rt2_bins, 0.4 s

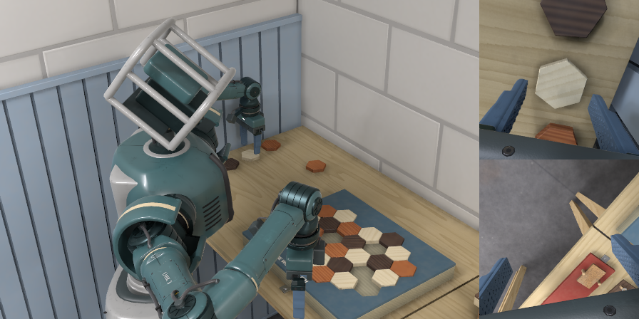R 331 -252 264, 0 0 -100, 0 100 0, 110. L 123 701 45, -1 0 -100, -63 78 1, 68. Base. Camera 373 -1259 1153, -13 85 -51, 99 12 -4

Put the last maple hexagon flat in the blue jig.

0 128 128 128 128 128 128 0 127 128 119 129 127 128 97 128 128 128
